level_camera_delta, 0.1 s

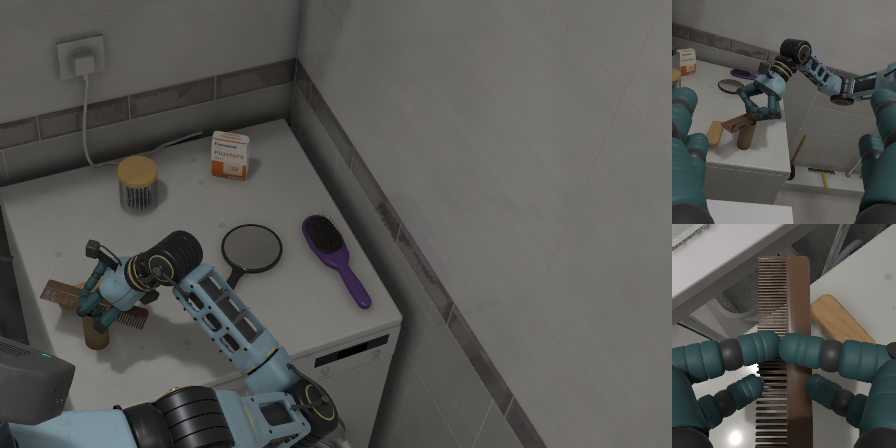R -258 1405 1014, -66 74 14, 22 0 98, 0, tips 19 -9 105, 19 5 101, -19 21 110, -19 -22 110. L -505 1190 881, 94 9 34, 35 -28 -89, 112, tips 19 66 131, 19 -66 131, -19 -66 131, -19 66 131. Camera 1521, 8 75 65, 99 -11 0

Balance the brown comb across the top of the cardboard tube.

R500504500t500506495i500493496m500476480r500524480
